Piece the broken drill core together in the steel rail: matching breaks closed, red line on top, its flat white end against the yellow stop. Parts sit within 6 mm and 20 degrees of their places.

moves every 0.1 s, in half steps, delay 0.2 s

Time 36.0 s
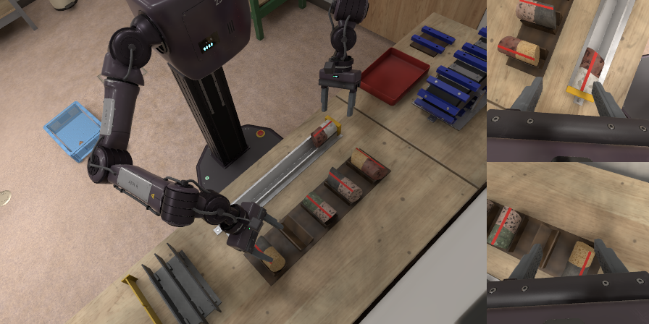C558 R481717318555582484461508408076e378675363 L533717414489584448417521552072e557644522

R576512569502504501500e564528508 L566482517499468511503
R575508571504506502500e570526509 L565482519499468511500
R573508571503508504500e570520509 L566482520499468511500
R570508572500508504500e572516510 L569482519497468510500
R569504574500508504500e575512513 L569482519497468510500
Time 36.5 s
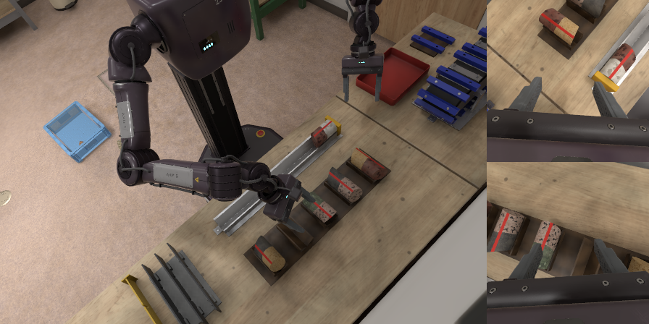C558 R503720336553583483456510411076e394682364 L552712419496584445403511524075e553641530

R566502575498508504500e579510518 L571480520498468508500
R566500575497510505500 L574478520498468508500
R564502576494512506500 L567480518496472507500
R564500576492514507500 L556482514497480505500
R563504573490518510500 L529490509498490504500
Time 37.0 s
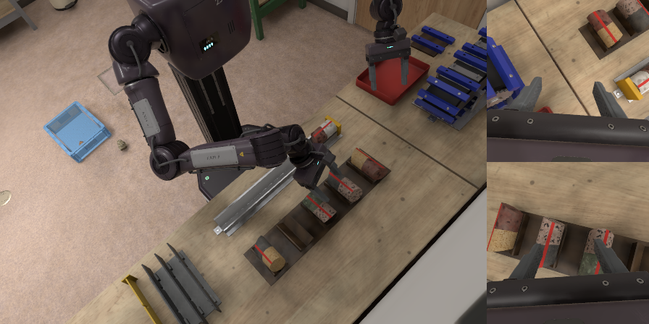C558 R522722357547586478448506415076e415685369 L573707425506582444400502493075e550639536

R562504570485522510500e604488556
R560502562482524508500e596488566 L497498501
R553500554479526509500e584486568
R547498544477526508500e574476561
R538498534478522506500
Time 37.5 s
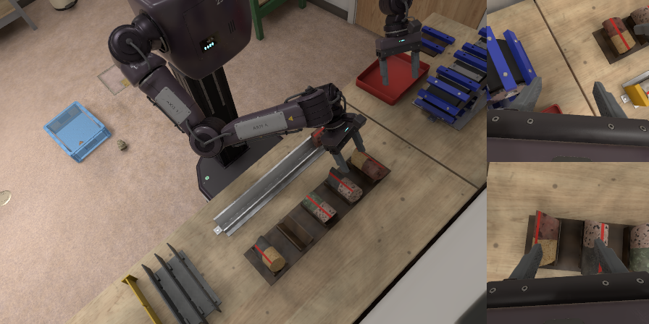C558 R540723375533585458433490427076e441684382 L579706426508582443401500486075e550639537

R520498518486514504500
hold
R495498497
hold
hold
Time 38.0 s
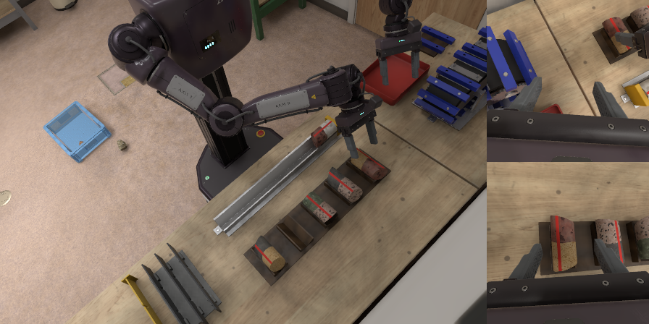C558 R547723381522580444424478439076e454678393 L579706426508582443401500487075e550639537

hold
R496498500
L496498500
hold
hold
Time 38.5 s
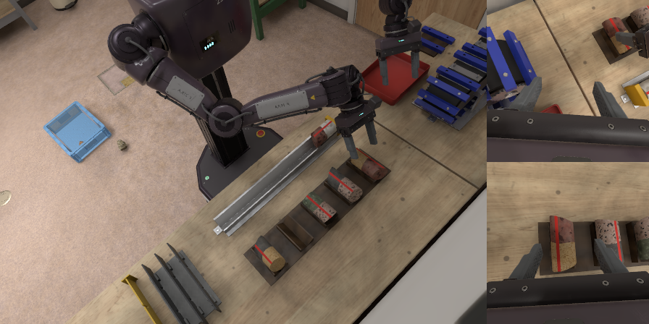C558 R547723381522580444424478439076e454679393 L579706426508582443401500487075e550639537

hold
R502522496
R507544490
R509548484
R508542486
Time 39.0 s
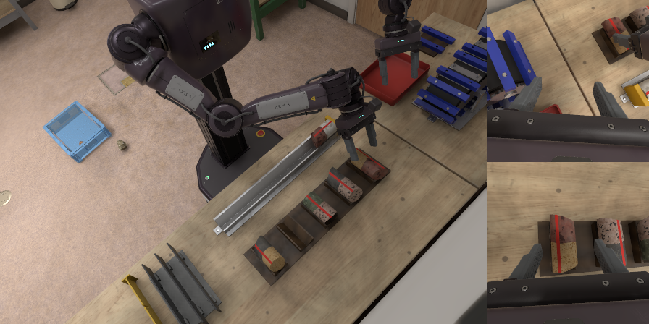C558 R548727380522580444424478439076e454678392 L578706426508582443401500487075e550639537

R506534489
R503526495
R499512497
hold
hold
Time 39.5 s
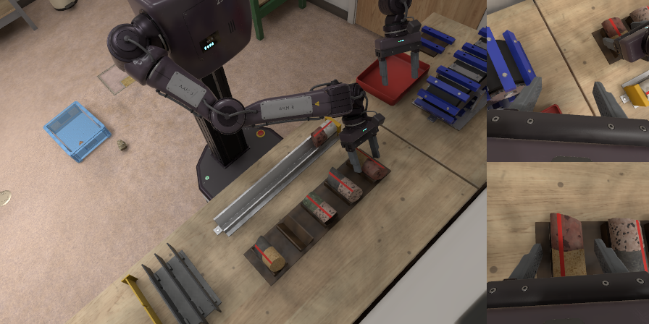C558 R550737377522580444424478439076e456675391 L578706426508582443401500487075e550639537

R497498501498500499460
R497498501498500499460
R497498501500500500460
hold
R496498500501500498460
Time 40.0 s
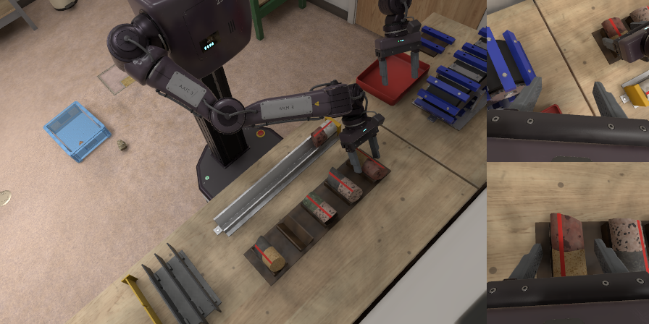C558 R550737377522580444424478439076e456675391 L578706426508582443401500487075e550639537

hold
hold
hold
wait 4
R498474504500490500500
R500452504503480499500
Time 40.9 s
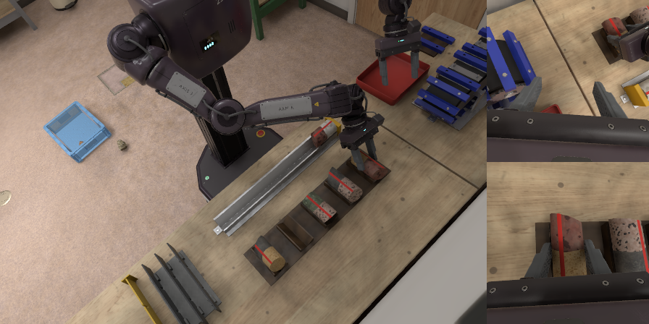C558 R550737377523580444424479439047e456675391 L578706426508582443401500487075e550639537

R503442504503472495500
R497444505504466493500
R493450510505464496500
R491456513505464496500
R485462515505466496500
